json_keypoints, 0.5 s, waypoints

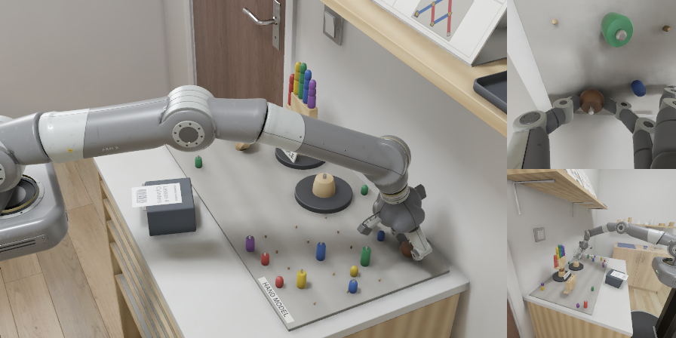R 868 -266 36, 34 2 -94, -6 100 -1, 33, tips 0 -29 175, 30 115 165, 0 27 177, -30 119 162. Base. Camera 100 -1262 1127, 30 75 -59, 93 -37 0
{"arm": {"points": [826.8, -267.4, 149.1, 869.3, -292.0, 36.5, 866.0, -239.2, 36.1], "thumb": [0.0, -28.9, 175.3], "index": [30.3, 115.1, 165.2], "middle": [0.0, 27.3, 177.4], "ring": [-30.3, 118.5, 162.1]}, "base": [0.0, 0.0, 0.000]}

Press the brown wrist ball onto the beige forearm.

{"arm": {"points": [807.2, -208.6, 206.6, 849.2, -218.3, 93.0, 845.3, -180.7, 94.7], "thumb": [0.0, -0.8, 163.6], "index": [30.3, 109.4, 169.6], "middle": [0.0, -15.8, 156.5], "ring": [-30.3, 103.5, 172.3]}, "base": [0.1, 0.0, 0.000]}
